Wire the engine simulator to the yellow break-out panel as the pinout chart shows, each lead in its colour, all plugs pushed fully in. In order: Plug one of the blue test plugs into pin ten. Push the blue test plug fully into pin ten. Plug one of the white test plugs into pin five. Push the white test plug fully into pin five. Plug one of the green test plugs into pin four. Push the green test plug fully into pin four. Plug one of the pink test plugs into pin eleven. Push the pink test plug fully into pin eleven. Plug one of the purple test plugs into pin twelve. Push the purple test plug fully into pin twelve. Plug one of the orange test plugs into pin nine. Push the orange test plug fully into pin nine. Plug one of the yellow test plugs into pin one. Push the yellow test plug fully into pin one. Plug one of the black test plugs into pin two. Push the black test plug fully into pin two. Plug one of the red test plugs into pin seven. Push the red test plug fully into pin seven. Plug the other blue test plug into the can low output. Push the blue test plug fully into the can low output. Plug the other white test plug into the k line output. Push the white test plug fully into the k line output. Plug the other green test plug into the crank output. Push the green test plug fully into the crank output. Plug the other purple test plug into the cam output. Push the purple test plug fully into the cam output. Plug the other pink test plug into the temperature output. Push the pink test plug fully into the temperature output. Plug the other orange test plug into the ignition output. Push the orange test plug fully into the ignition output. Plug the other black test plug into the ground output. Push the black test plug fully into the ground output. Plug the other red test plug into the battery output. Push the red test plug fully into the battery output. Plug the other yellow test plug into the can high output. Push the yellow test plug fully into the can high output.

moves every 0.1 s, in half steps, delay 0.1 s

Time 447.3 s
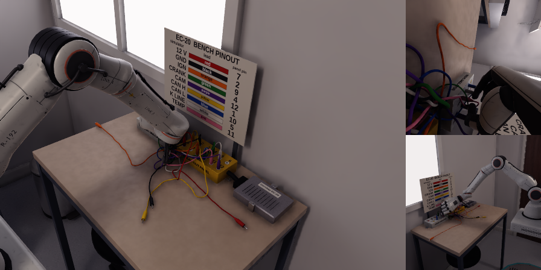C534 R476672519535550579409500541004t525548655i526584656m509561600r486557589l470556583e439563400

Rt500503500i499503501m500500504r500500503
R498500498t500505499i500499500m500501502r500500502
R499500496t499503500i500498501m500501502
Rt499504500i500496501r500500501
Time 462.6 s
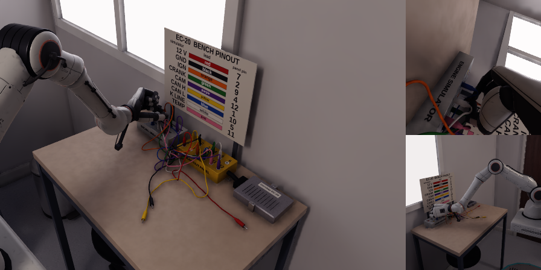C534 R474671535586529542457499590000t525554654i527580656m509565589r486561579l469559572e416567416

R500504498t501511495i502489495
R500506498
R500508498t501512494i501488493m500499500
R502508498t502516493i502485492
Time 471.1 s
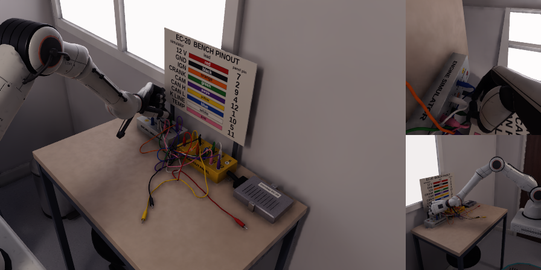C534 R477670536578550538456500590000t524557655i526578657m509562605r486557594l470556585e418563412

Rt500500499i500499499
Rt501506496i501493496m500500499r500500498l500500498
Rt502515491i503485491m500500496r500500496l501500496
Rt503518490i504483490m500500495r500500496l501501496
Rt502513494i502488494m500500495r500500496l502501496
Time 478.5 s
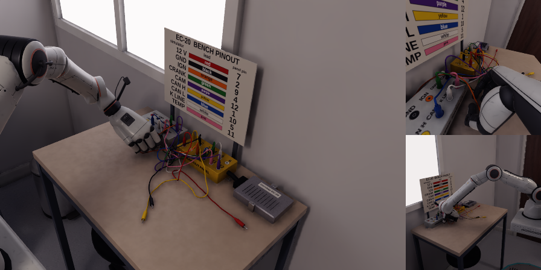C534 R463689509531589533573500432002t524549655i526584657m509562606r486557594l470555585e404575423

Rt500503500i500496500
Rt500504500i500496500
Rt500504500i500496500
Rt500504500i501496500
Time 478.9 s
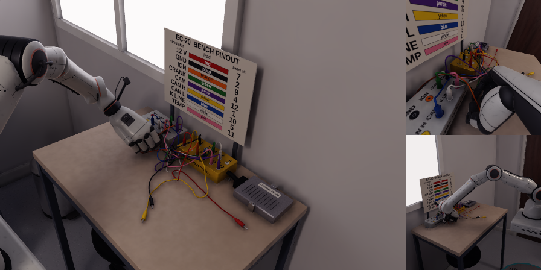C534 R463689509531589533573500432000t524554655i526579657m509562606r486557594l470555585e404575423

Rt500504500i501495499
Rt500504500i501495499
Rt500504500i500495499
Rt500505500
Rt500506499i501495498
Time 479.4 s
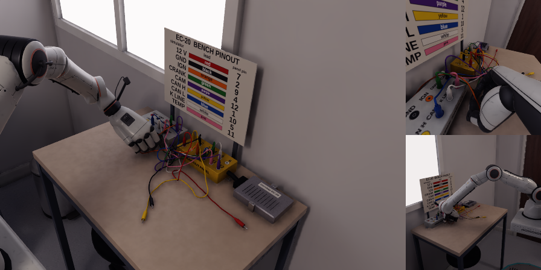C534 R463689509531589533573500432000t524558656i526575658m509562606r486557594l470555585e404575423

Rt501505497i501495497m500500499
Rt502515491i503485491m500500496r500501497l500501497
R499494496t504524484i505476483m500499495r500500496l501501496
R499488496t505527483i506474481m500500495r500500496
R499486496m500500495r500500496l501501496
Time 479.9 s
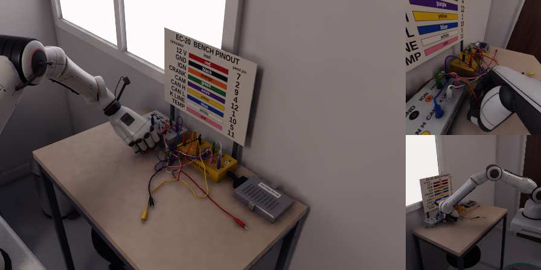C534 R463688509531589533573500432000t524560655i527573657m509562600r486557590l470556581e404574423

R499486496500498502500m500500496r500500496
R499486496m500500496r500501496l501501497
R499486494500498500500m500500496r500501496l500501497
R499488494m500500496r500501496l500501497
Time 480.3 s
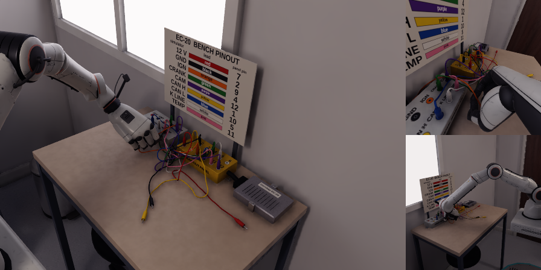C534 R462686509530589534574501432000t523560654i527573657m509562596r486558585l470558577e404573422

R499486496500498500500m500500496r500501496l500501497
R499484496i506475482m500501496l500501497
R499486494500498500500r499502498
R499488494m500502498r499502498
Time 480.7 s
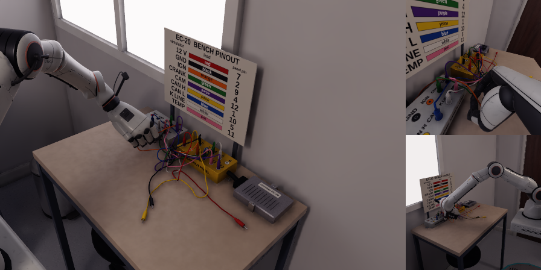C534 R462683508530589534574500433000t523560654i527574657m510563590r486559581l469559573e404570421

R499488496
R499486496500498500500r500502499
R497486496r500501499
R499486496
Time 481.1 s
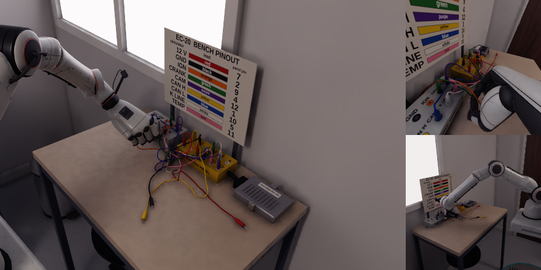C534 R462681507529589534576500434000t523560654i527574657m510564589r486561580l469559572e403568419

R499486494500498500500
R499486494
R499486494
R499488496500498500500
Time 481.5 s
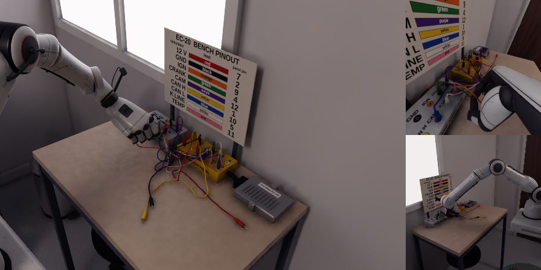C534 R462679507529589534576500435000t523560654i527574657m510564589r486561579l469559572e403566418

R499488496
R499486494
R499486494
R497486494500498500500
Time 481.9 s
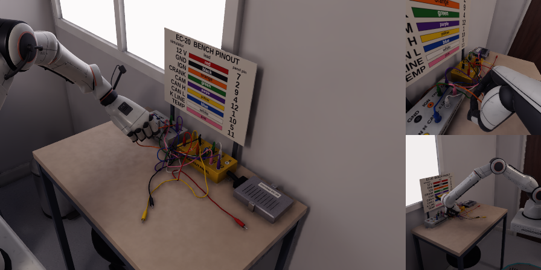C534 R461676506529589535577500436000t523560654i527574657m510564589r486561579l469559572e403564417

R497488494
R499486494
R499486496
R499486494
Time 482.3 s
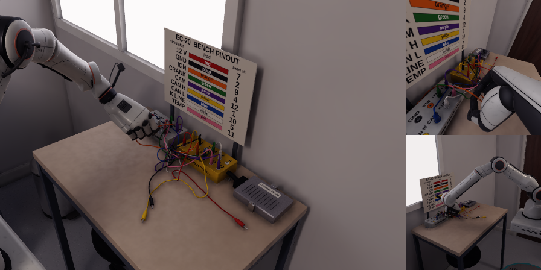C534 R461674506528589535577500437000t523560654i527574657m510564589r486561579l469559572e402562415

R497488494500498500500
R497488494
R499488494
R499486494
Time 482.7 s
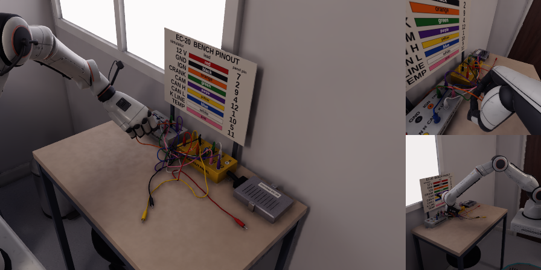C534 R460671505528589535578500437000t523560654i527574657m510564589r486561579l469559572e402560414

R497486494
R497486494
R497488494
R498488492
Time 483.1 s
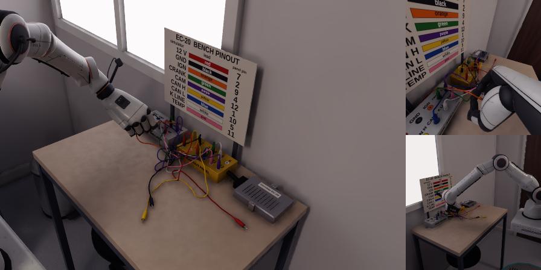C534 R460669505528589535578500437000t523560654i527574657m510564589r486561579l469559572e402558413

R497488493
R497486494
R497486494
R499488494
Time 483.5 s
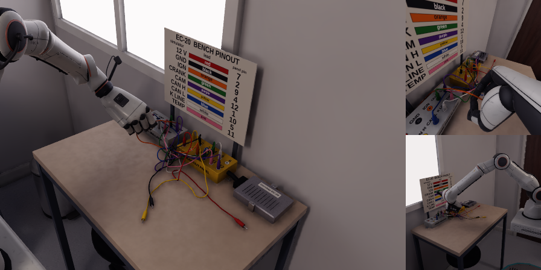C534 R459666504528589535578500437000t523560654i527574657m510564589r486561579l469559572e401556411

R499488494
R497486494
R497486494
R497488494
